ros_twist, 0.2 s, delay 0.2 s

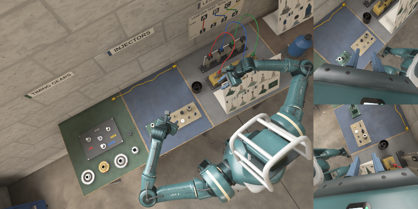R 424 -172 355, 19 45 -87, 94 -35 2, 36. L 428 180 361, 22 -49 -84, -92 -39 -1, 36. Base. Camera 184 271 1535, 31 -6 -95, -59 -79 -14

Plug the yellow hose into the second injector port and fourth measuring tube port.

right_twist: {linear: {x: 0.000, y: 0.000, z: 0.000}, angular: {x: 0.00, y: 0.00, z: 0.00}}
right_gripper: {position: 0.036}
left_twist: {linear: {x: 0.000, y: 0.000, z: 0.000}, angular: {x: 0.00, y: 0.00, z: 0.00}}
left_gripper: {position: 0.036}
cmd_vel: {linear: {x: 0.086, y: 0.136}, angular: {z: 0.10}}
